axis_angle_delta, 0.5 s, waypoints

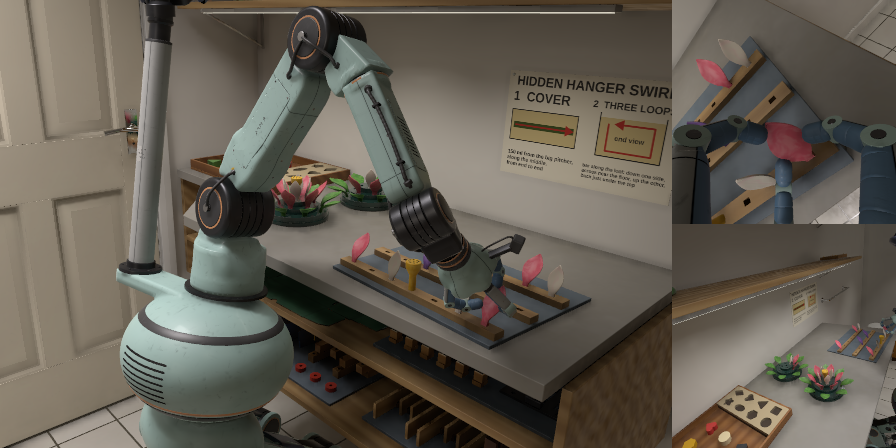R 72 -502 61, 68 -24 -70, -73 -8 -68, 37, tips 0 -26 132, 24 14 132, -23 13 132. Base. Camera -830 -818 499, 77 55 -32, 59 -81 2

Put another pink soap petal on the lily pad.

position: 0.9 0.5 5.4; rotation: -0.55 0.62 0.57 0.9; gripper: 2.2; thumb: 0.0 0.2 -0.1; index: -0.5 -0.3 -0.2; middle: 0.4 -0.2 -0.2
base: 0.0 0.0 0.0
